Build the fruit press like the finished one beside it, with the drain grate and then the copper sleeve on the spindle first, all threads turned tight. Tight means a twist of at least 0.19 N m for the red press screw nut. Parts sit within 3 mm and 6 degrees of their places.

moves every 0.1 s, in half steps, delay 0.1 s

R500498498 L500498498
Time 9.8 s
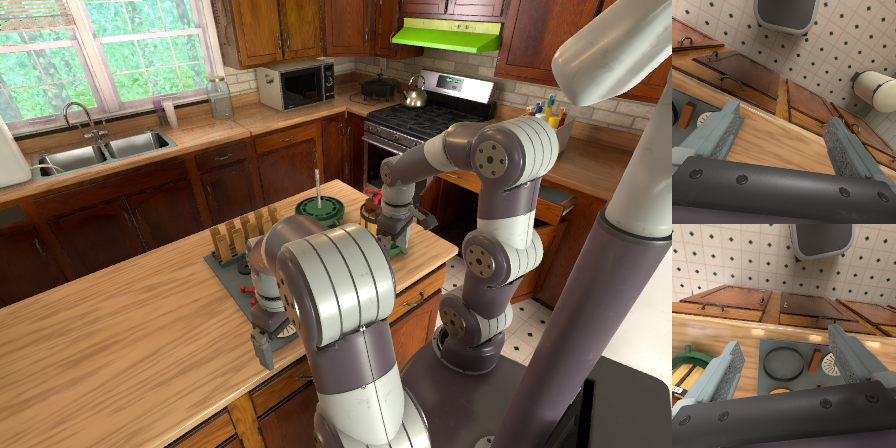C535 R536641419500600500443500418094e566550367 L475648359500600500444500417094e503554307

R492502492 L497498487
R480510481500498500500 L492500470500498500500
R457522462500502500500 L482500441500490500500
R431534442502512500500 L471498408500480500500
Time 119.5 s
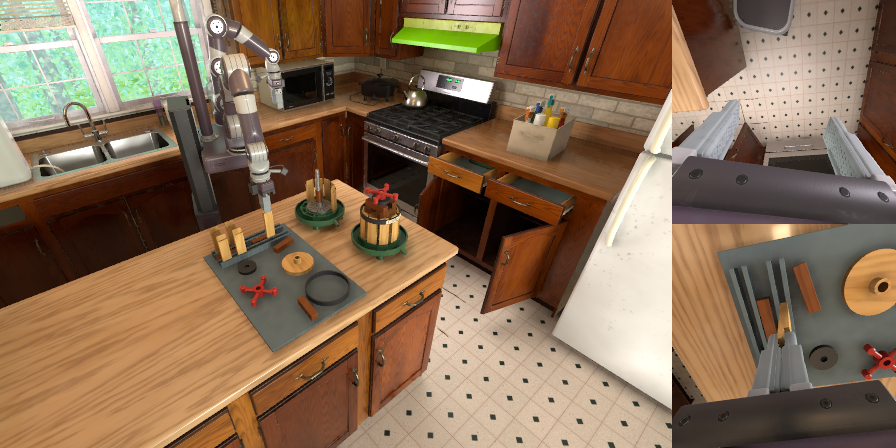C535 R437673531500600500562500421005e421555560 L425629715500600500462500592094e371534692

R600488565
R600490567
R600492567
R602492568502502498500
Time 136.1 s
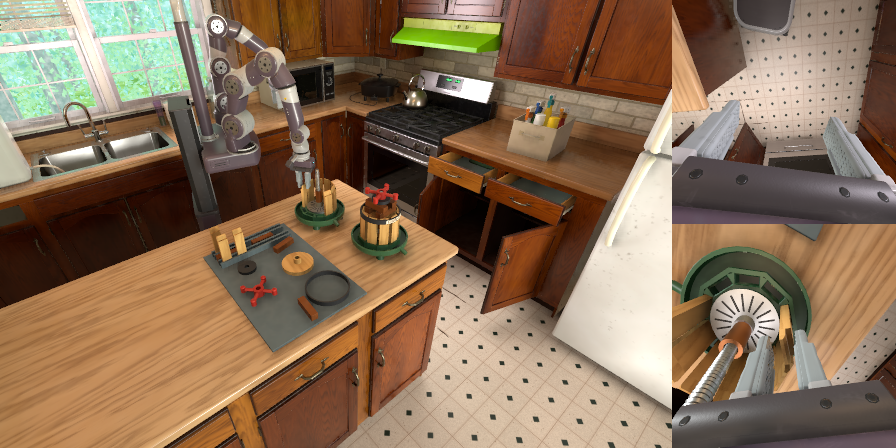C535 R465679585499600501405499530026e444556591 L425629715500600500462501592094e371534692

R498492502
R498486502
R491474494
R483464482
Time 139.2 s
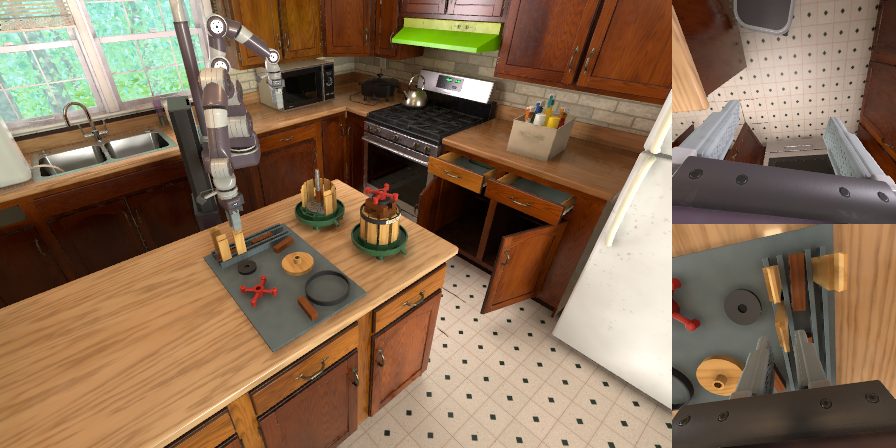C535 R409679510500600500439500579026e406562548 L425629715500600500462500592094e371534692

hold
hold
R502504502
R502512502
R500520502
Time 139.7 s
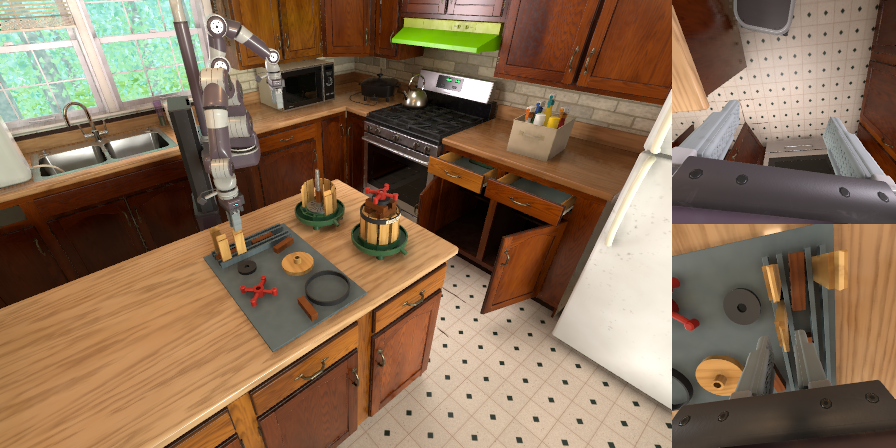C535 R410680511500600500439500579026e406563548 L425629715500600500462501592094e371534692

R500524502
R499518504
R499508504
hold
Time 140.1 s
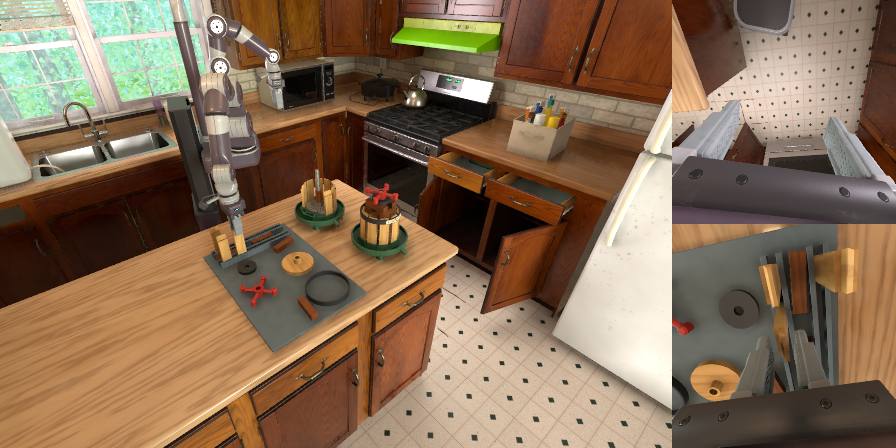C535 R410684511500600500439500579026e406566545 L425629715500600500462500592094e371534692

hold
R500498502
R500498500500500500474
hold
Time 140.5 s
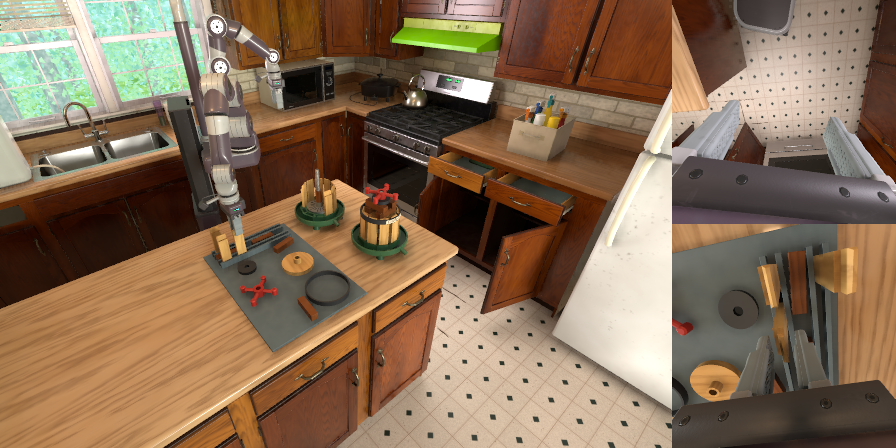C535 R409684511500600500439500579026e406566545 L425629715500600500462501592094e371534692

hold
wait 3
R499496504
R501492504
R503482505
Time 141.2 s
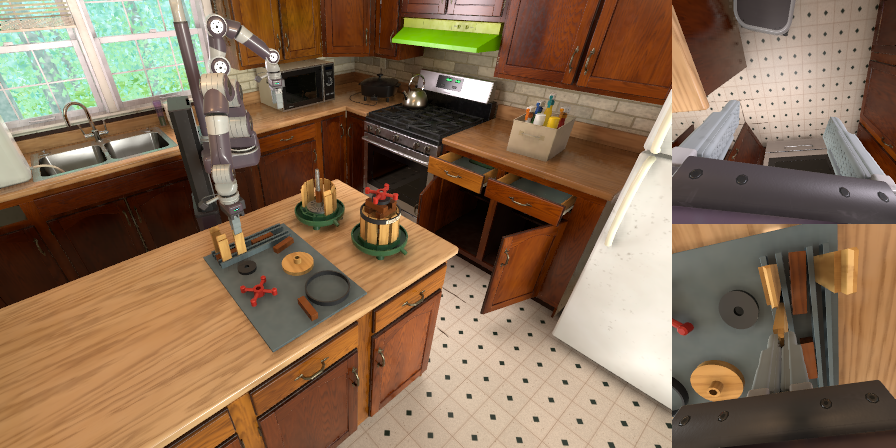C535 R409684511500600500439500579005e406566545 L425629715500600500462500592094e371534692

R508470508
R517462516
R529462527
R545466539500502500500
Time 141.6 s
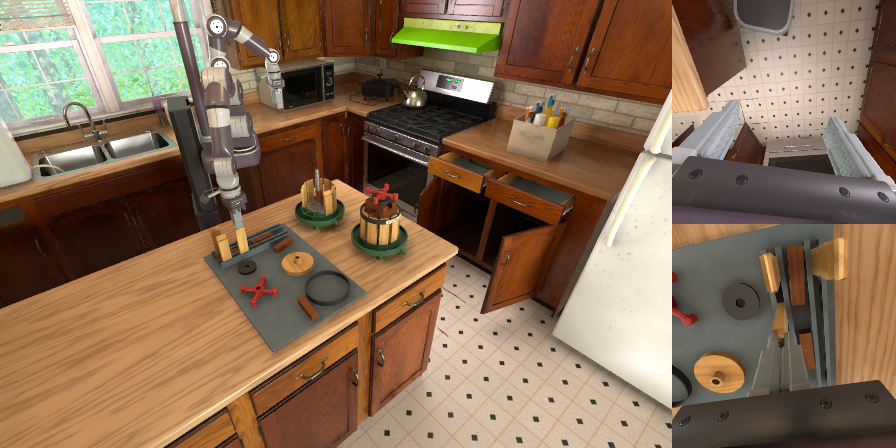C535 R412678513500600500439500579005e407562549 L425629715500600500462500592094e371534692

R563474549500506500500
R577482560502514498500
R586488566502522498500
R589490569500528498500
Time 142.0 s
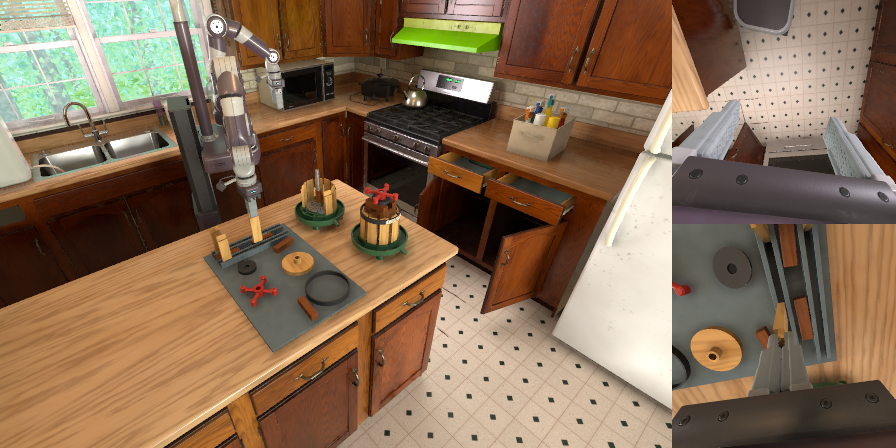C535 R426673523500600500445500583005e414556557 L425629715500600500462500592094e371534692

R591490569500530498500
R591490571500530498500
R591492571502530498500
R591492571502530498500
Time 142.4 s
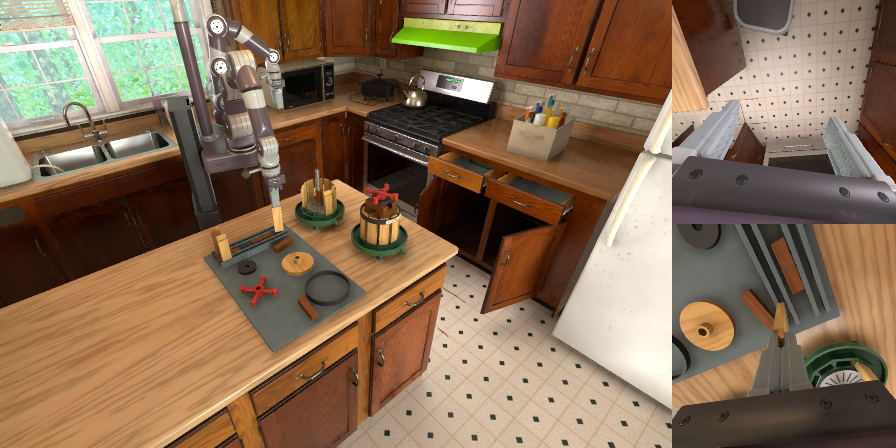C535 R445671537500600499464501593005e424553565 L425629715500600500462500592094e371534692

R591494569503530497500
R591494569501530496500
R591494569500530498500
R588494566502528498500
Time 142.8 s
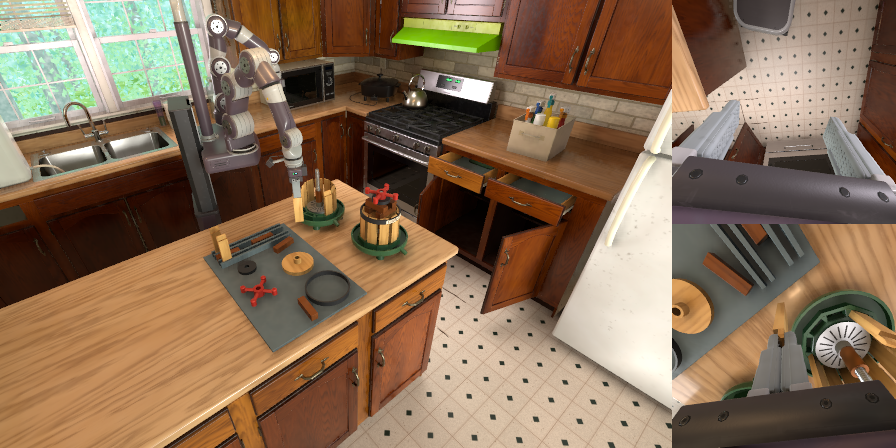C535 R464670552500600499485501599005e434553574 L425629715500600500462500592094e371534692

R582496563502522498500
R564500551502514498500
R542506534
R521508517500502500500
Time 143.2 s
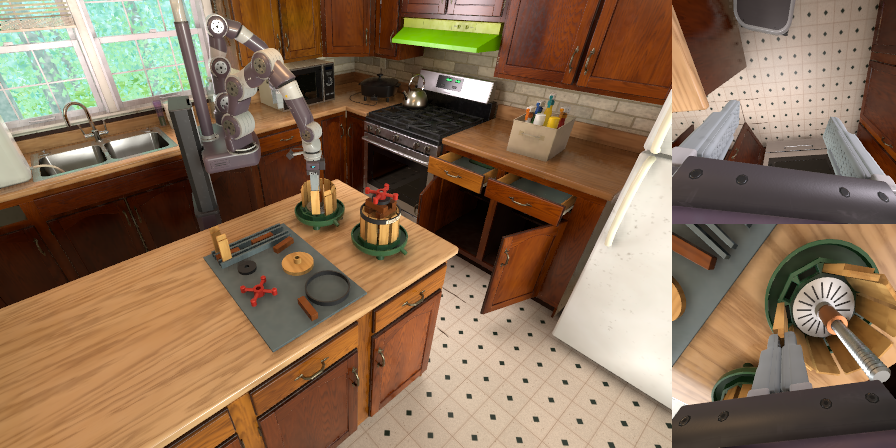C535 R479670563499600500498500600005e443555581 L426629715500600500462500592094e371534692

R507510506
R500506502
hold
hold
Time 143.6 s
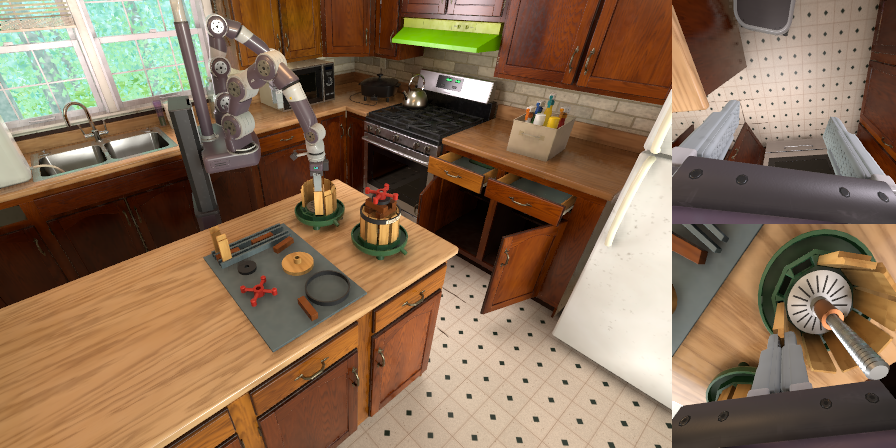C535 R481672565499600500499500600005e446557581 L426629715500600500462501592094e371534692

hold
hold
hold
R496498499
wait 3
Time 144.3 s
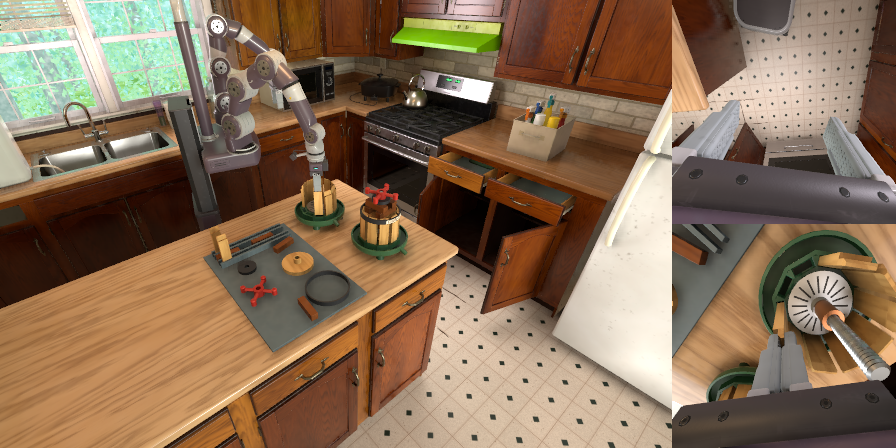C535 R481672564499600500499500600005e446557581 L425629715500600500462501592094e371534692

R498500500
R498502500500500498500
R498506502
R498508502
R498508502
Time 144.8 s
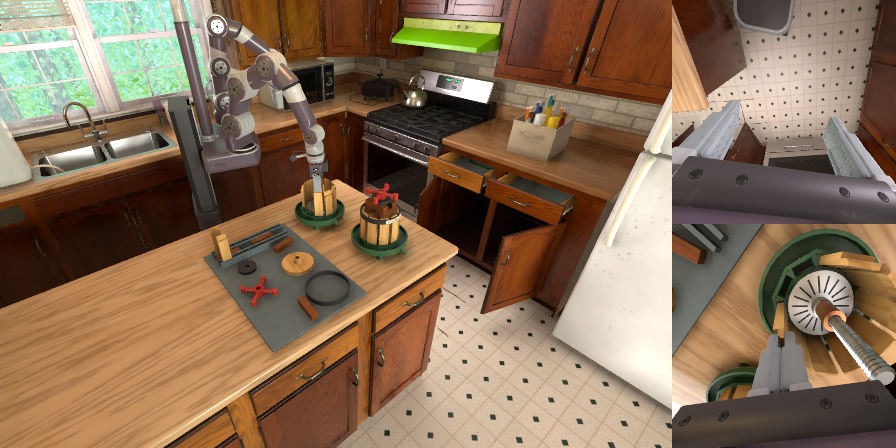C535 R481673564500600500498500600005e446557581 L425629715500600500462501592094e371534692

R498508502
R498510502
R500510502
R500510502
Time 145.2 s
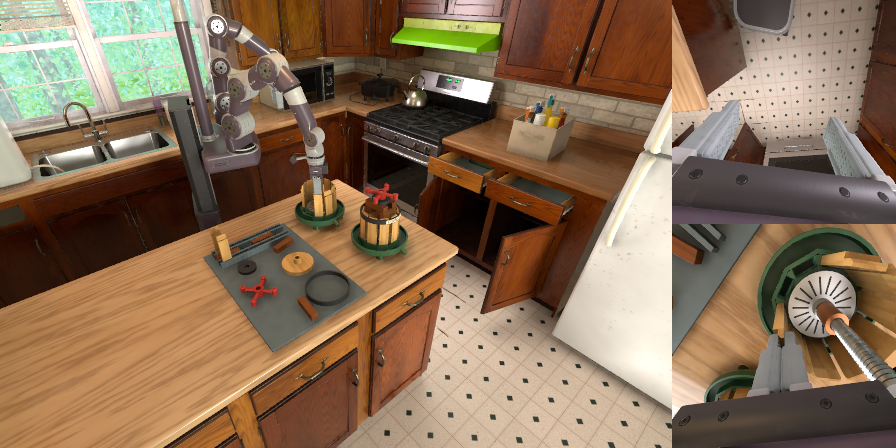C535 R481676564500600500499500600005e447559580 L425629715500600500462501592094e371534692

R498510502
R498510502500500498500
R498510500
R498508500
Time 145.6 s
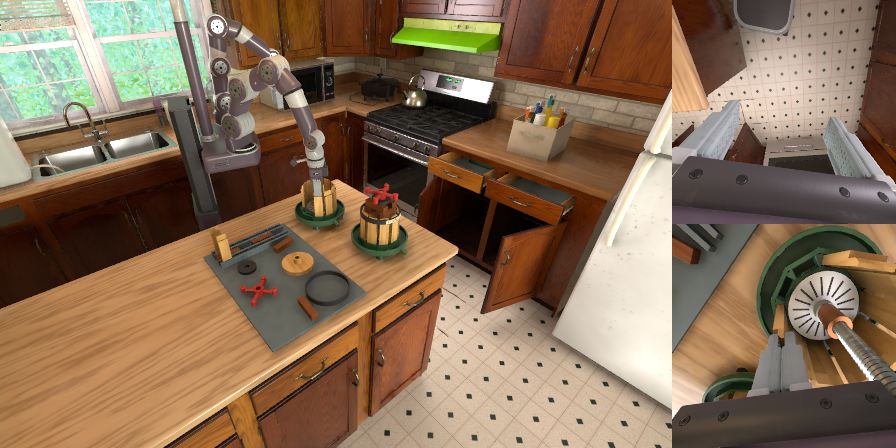C535 R481678564500600500499500600005e449560580 L425629715500600500462501592094e371534692

R500504502
R500504502
hold
hold
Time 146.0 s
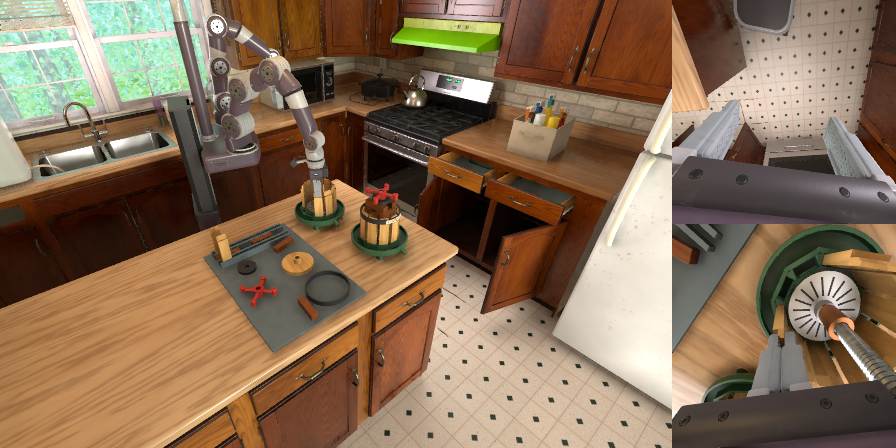C535 R481679564500600500499500600005e449561579 L425629715500600500462501592094e371534692

hold
R500500500
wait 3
R498498502
hold
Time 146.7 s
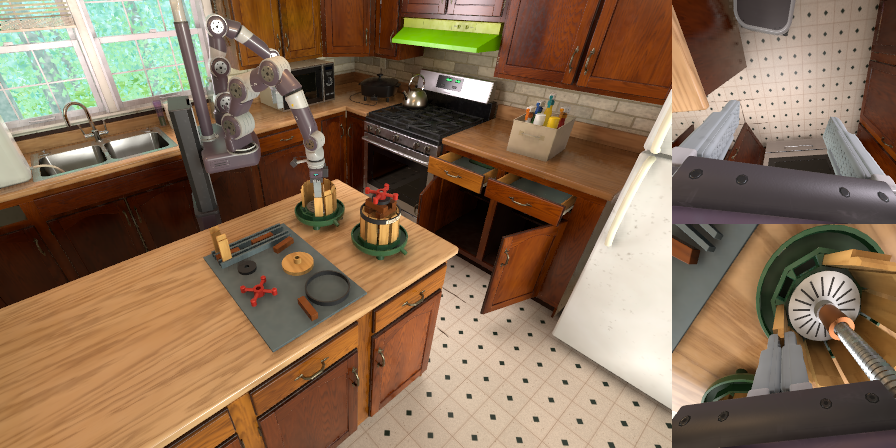C535 R481679564500600500499500600005e449561579 L425629715500600500462501592094e371534692

hold
R500498500
R500498500500500500521
hold
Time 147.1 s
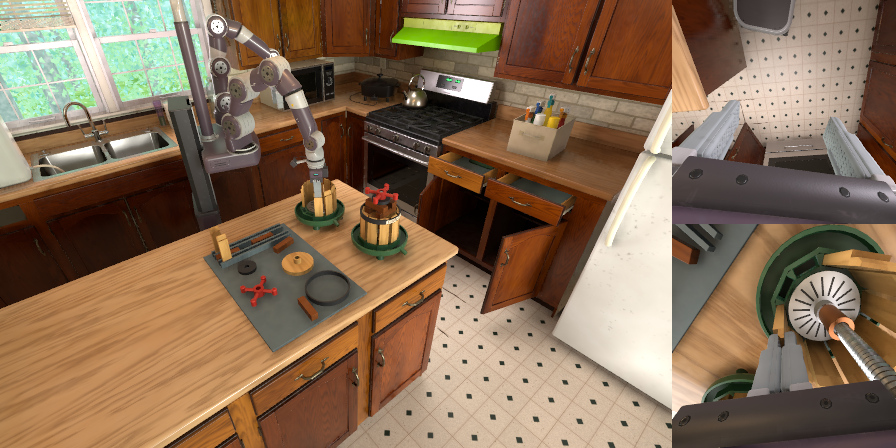C535 R481679564500600500499500600005e449561579 L426629715500600500462501592094e371534692

hold
hold
hold
R496492501
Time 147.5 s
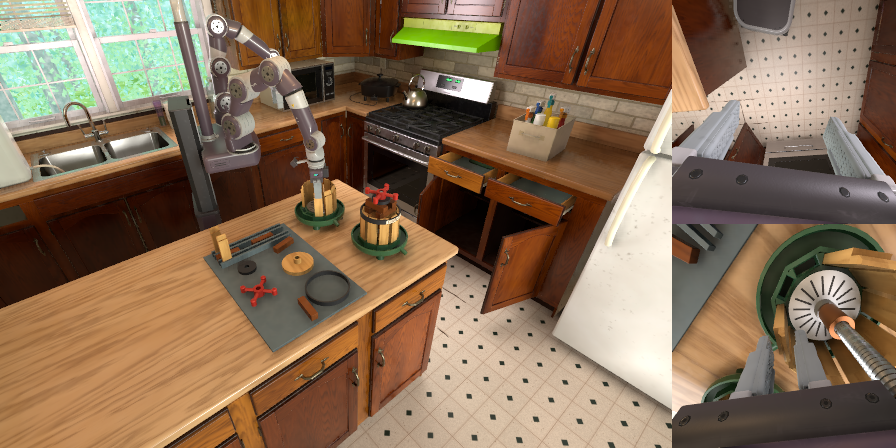C535 R481679564500600500499500600026e449561579 L426629715500600500462501592094e371534692

R494484501
R486472497
R472464488
R441474471500498500500
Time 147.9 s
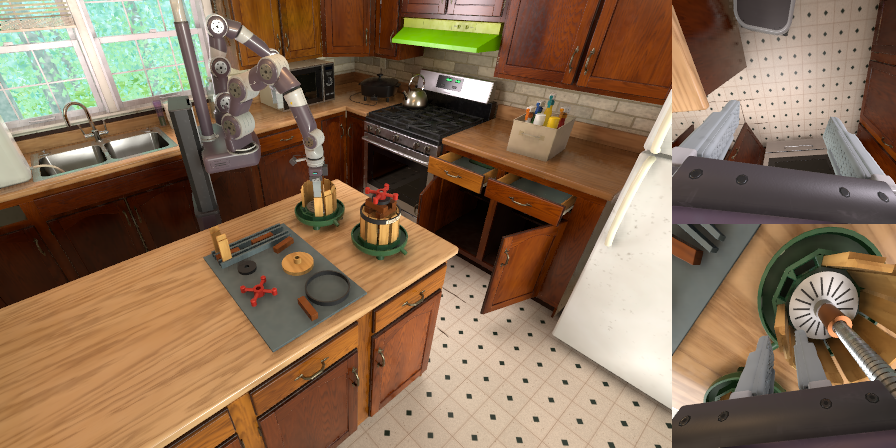C535 R480676564500600500499500600026e447559580 L426629715500600500462500592094e371534692

R411490456500494500500
R392498443500488500500
R383498437500482502500
R381500437498478502500
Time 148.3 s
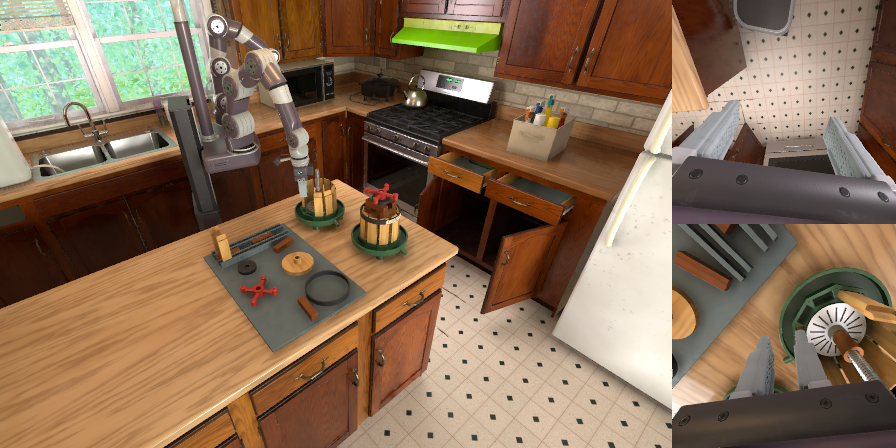C535 R464673555501600501494500600026e436554575 L425629715500600499462501592094e371534692

R380500439498476502500
R378498438498474502500
R378498438499474504500
R379500436499476504500
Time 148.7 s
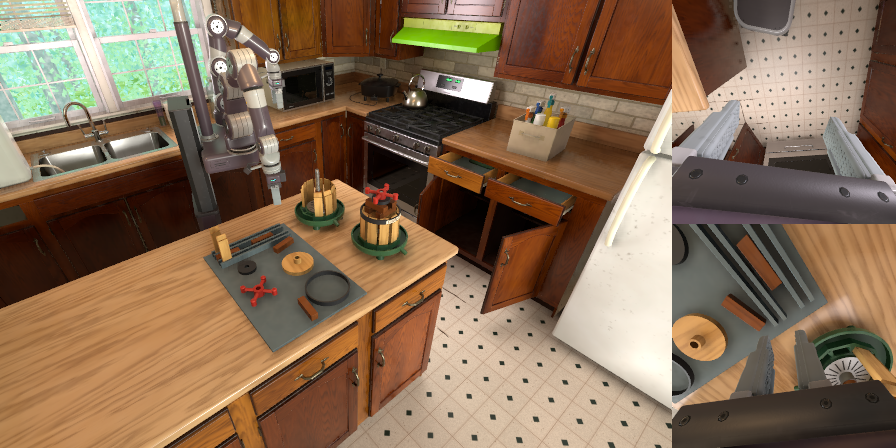C535 R439673542502600501477500597026e423552568 L425629715500600499462501592094e371534692

R379504436497476503500
R379506436497474503500
R380506439499474504500
R382508439500474502500
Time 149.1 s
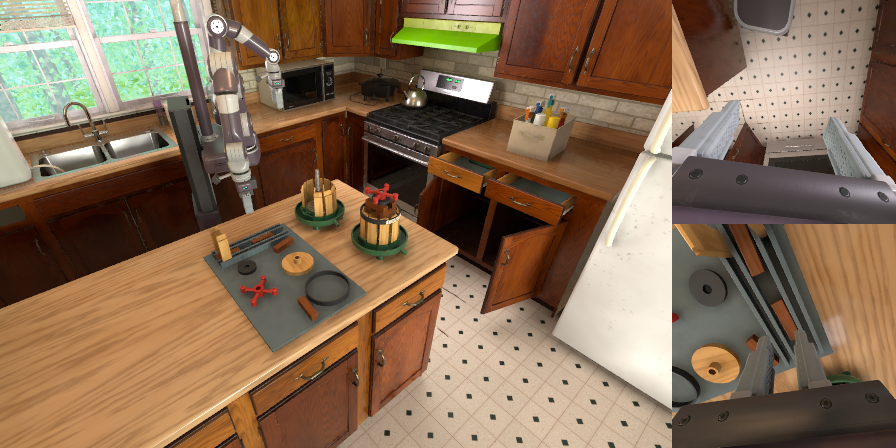C535 R415673529501600501460500592026e409554560 L425629715500600499462501592094e371534692

R388510442498476502500
R408512453497476503500
R432512466499480504500
R463514482499486504500
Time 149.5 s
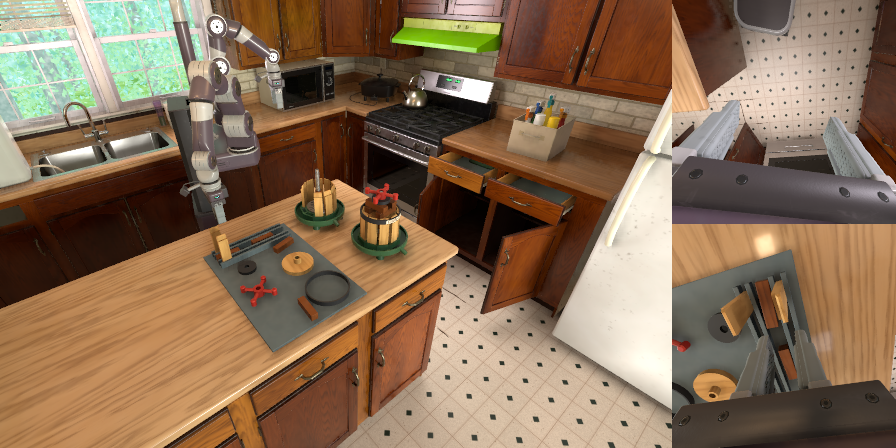C535 R393676517502600501445500583026e396559553 L425629715500600499462501592094e371534692

R485514493498492502500
R496510499
hold
R502500502500500502500
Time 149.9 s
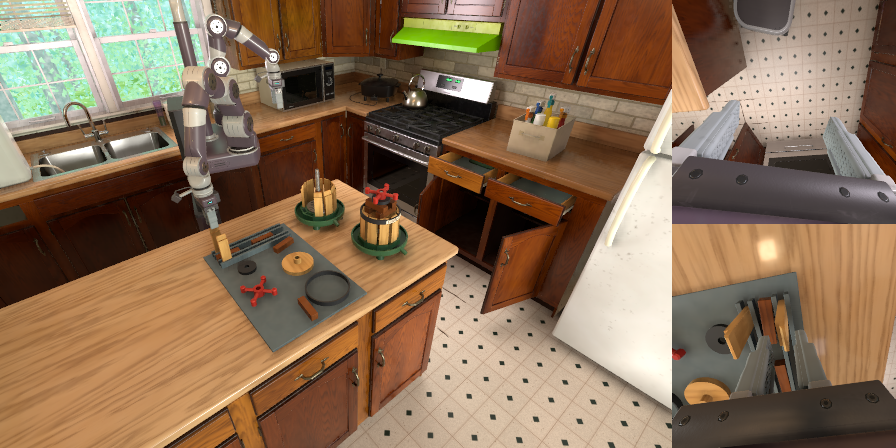C535 R388679514501600500439500579026e393562550 L425629715500600500462501592094e371534692

R502498502
hold
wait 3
R501498504
hold
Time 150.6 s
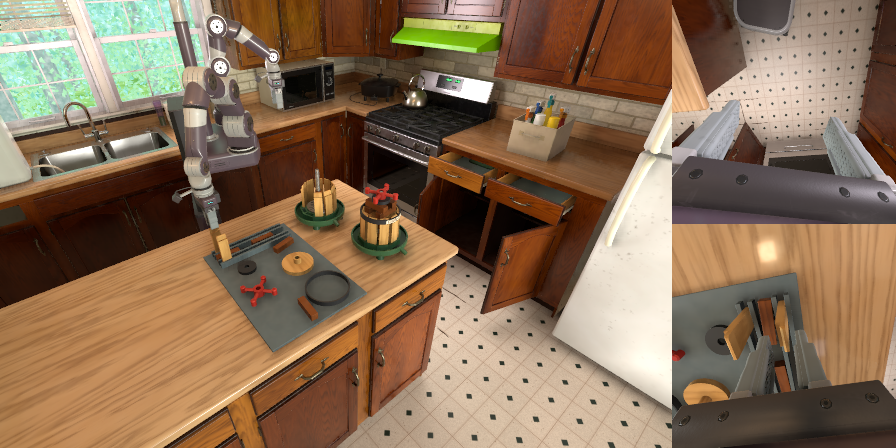C535 R388679514500600500439500579026e393562550 L425629715500600500462500592094e371534692

hold
R502500502
R502506502
R502512502
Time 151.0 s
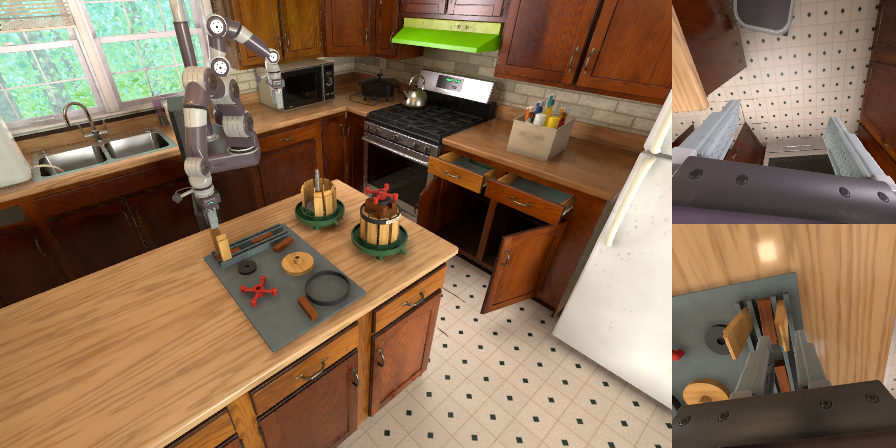C535 R388679514500600500439500579026e393562550 L425629715500600500462501592094e371534692

R500520502
R500524502
R500518502
R500510502
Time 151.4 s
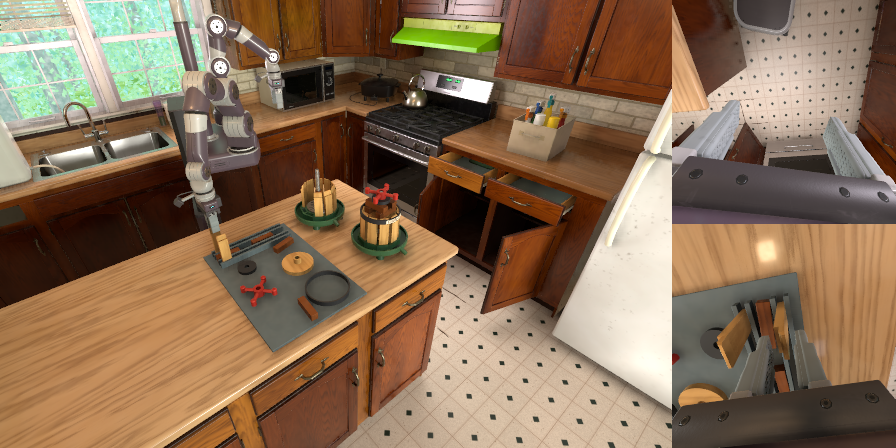C535 R388684514500600500439500579026e393564548 L425629715500600500462501592094e371534692

hold
R502498502500500500474
R502498502
hold
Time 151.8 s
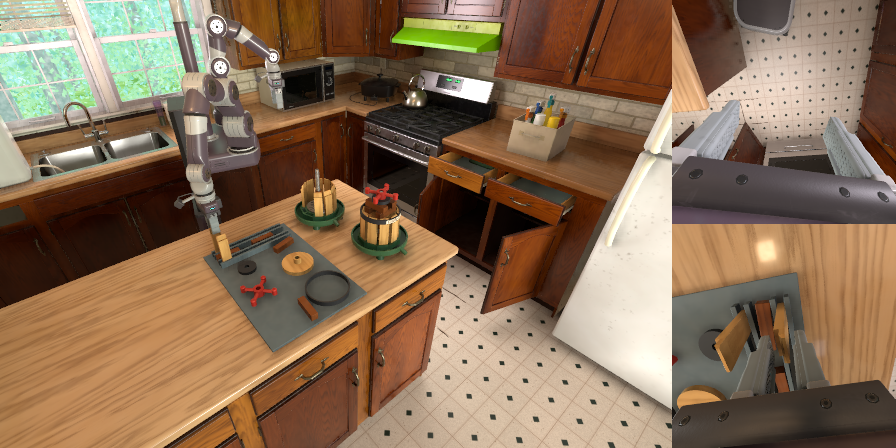C535 R388684514500600500439500579008e393566547 L425629715500600500462501592094e371534692

hold
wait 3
R501494504
R501490504
R505476505
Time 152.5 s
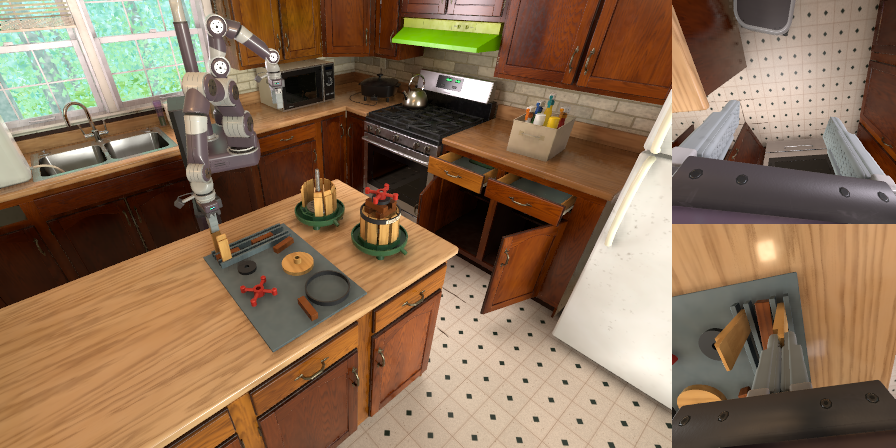C535 R388684514500600500439500579005e393565547 L425629715500600500462500592094e371534692

R512464511
R524460522
R536464532
R554472545500512498500
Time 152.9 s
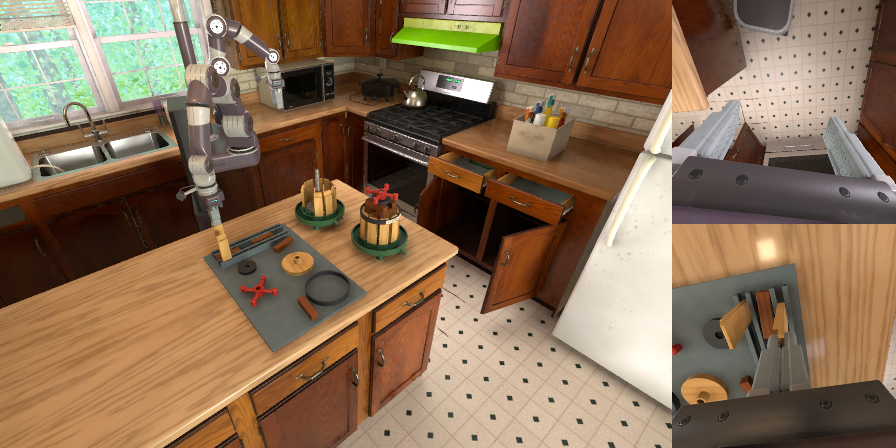C535 R391677517500600500439500579005e395560551 L425629715500600500462500592094e371534692

R569480556500526498500
R581484567500546498500
R587486570500564498500
R588490573502574498500
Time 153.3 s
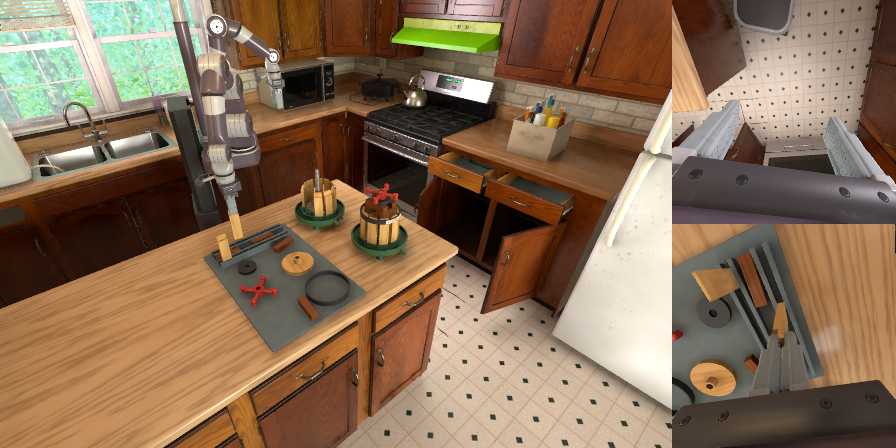C535 R406673529500600499460501592005e403554559 L425629715500600500462500592094e371534692

R588492573502578498500
R588492573500580498500
R588492573501580496500
R590494575501580496500
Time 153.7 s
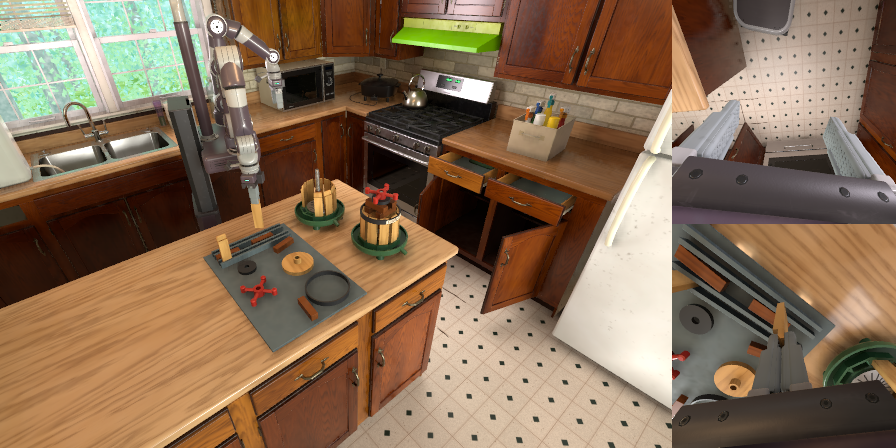C535 R425671544499600499516501599005e413550568 L425629715500600500462500592094e371534692

R590494575503580497500
R590494573503580497500
R588494573503580497500
R590494573500578498500
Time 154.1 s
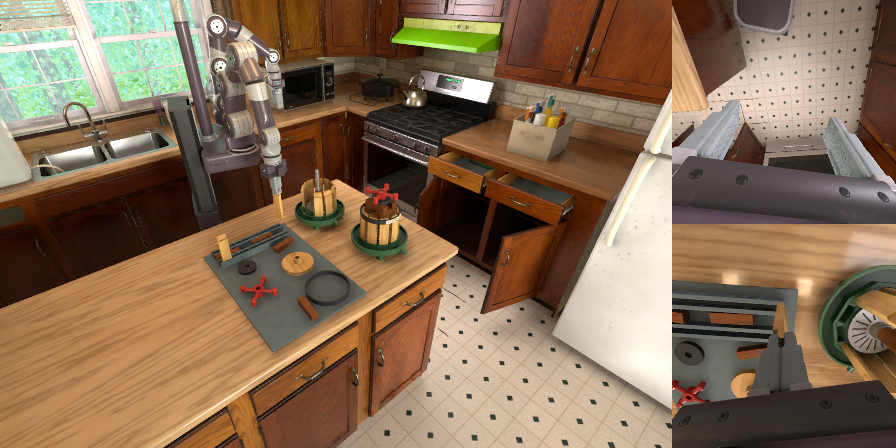C535 R443670559500600499567501574005e423548577 L425629715500600500462500592094e371534692

R589496571502572498500
R578498562502556498500
R563500551502536498500
R542506532502518498500
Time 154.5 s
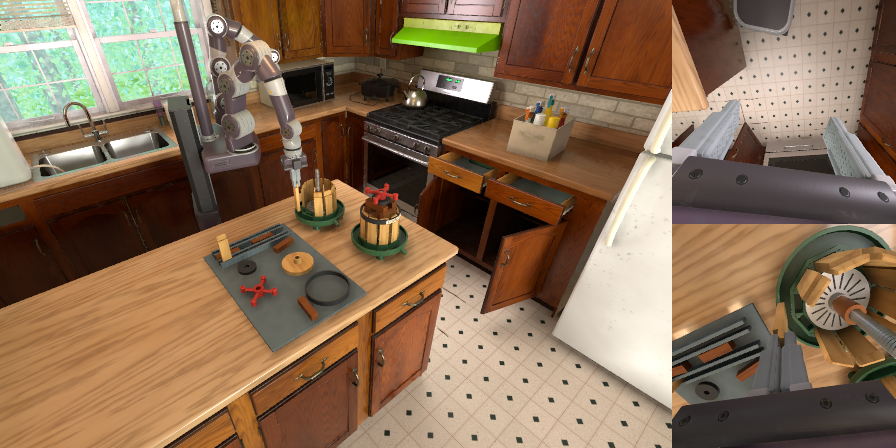C535 R460670572499600499593502537005e433549585 L425629715500600500462500592094e371534692

R525512516
R513510505502502498500
R504504501
hold
